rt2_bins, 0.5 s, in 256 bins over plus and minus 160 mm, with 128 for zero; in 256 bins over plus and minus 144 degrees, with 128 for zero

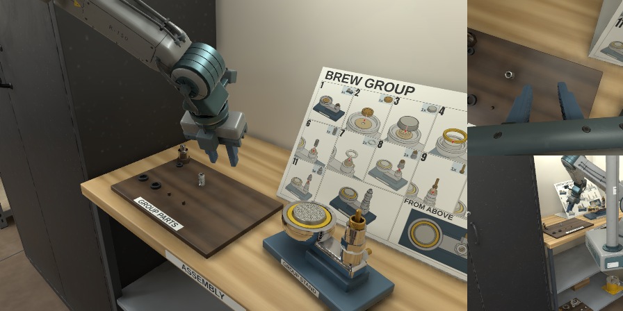R 593 234 113, 27 34 -90, 79 -61 1, 34. Camera 412 -429 468, 26 85 -45, 96 -29 0

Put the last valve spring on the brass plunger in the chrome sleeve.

0 105 180 103 129 128 136 176
